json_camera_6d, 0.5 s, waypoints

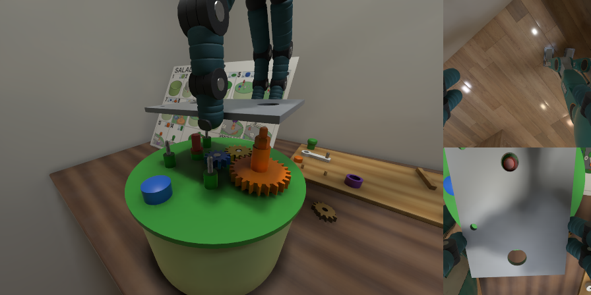R 25 -48 146, 0 92 40, 56 -34 76, 96, tips 0 -58 146, 12 55 147, -12 55 146. L -437 -49 -101, -1 91 42, 97 -9 22, 112, tips 0 65 146, 12 -64 147, -12 -64 147. Base. Head -14 24. Camera 215, 0 -91 -41
{"right": {"position": [0.025, -0.048, 0.146], "rotation": [-0.826, -0.224, 0.517, 0.563, -0.335, 0.756], "gripper": 0.096, "thumb": [0.000, -0.058, 0.146], "index": [0.012, 0.055, 0.147], "middle": [-0.012, 0.055, 0.146]}, "left": {"position": [-0.437, -0.049, -0.101], "rotation": [-0.234, -0.408, 0.882, 0.972, -0.091, 0.216], "gripper": 0.112, "thumb": [0.000, 0.065, 0.146], "index": [0.012, -0.064, 0.147], "middle": [-0.012, -0.064, 0.147]}, "base": [0.000, 0.000, 0.000], "head": [-0.244, 0.421]}

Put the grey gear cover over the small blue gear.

{"right": {"position": [0.023, -0.039, 0.150], "rotation": [-0.826, -0.243, 0.508, 0.563, -0.336, 0.755], "gripper": 0.081, "thumb": [0.000, -0.040, 0.146], "index": [0.012, 0.041, 0.147], "middle": [-0.012, 0.040, 0.146]}, "left": {"position": [-0.436, -0.050, -0.102], "rotation": [-0.234, -0.410, 0.882, 0.972, -0.091, 0.216], "gripper": 0.112, "thumb": [0.000, 0.066, 0.146], "index": [0.012, -0.064, 0.147], "middle": [-0.012, -0.065, 0.147]}, "base": [0.000, 0.000, 0.000], "head": [-0.244, 0.421]}
